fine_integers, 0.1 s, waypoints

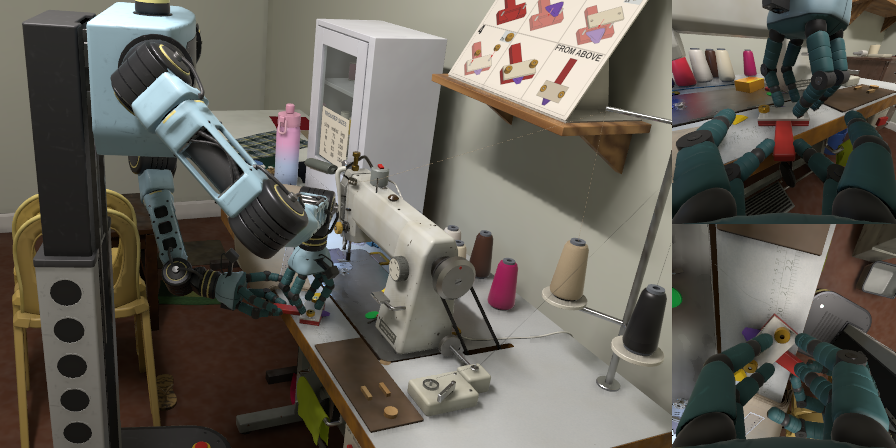R 354 -80 41, -2 5 -100, -90 -44 -1, 22, tips 19 -19 131, 19 19 131, -19 19 131, -19 -19 131. L 302 -44 25, 95 -29 -8, -30 -96 0, 112, tips 19 70 129, 19 -59 132, -19 -17 131, -19 18 131. Base. Camera 178 -1288 738, 17 90 -39, 99 -15 8
35444,-7966,4053,-26357,16433,665,2208,1884,-1909,13113,1857,1919,13115,-1857,1919,13090,-1857,-1861,13065,30223,-4351,2453,21491,-3261,19783,11170,1860,7043,12913,1857,-5896,13185,-1857,-1736,13060,-1857,1770,13095,0,0,0

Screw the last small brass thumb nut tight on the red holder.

34980,-8252,3795,-28569,12387,769,2331,1896,-1991,13046,1857,1912,13120,-1857,1958,13083,-1857,-1868,13060,30181,-4377,2471,21624,-3226,19671,11149,1859,6992,12920,1857,-5800,13189,-1857,-428,12583,-1857,424,12586,-7,-6,0
